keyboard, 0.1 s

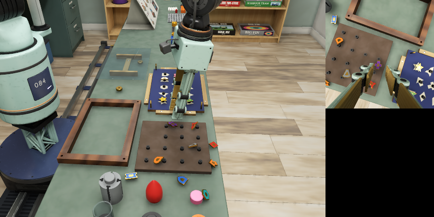R 43 509 689, -16 99 -1, -14 -1 99, 37. Base. Camera 589, 0 60 80, 100 0 0

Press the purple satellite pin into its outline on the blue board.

> s1
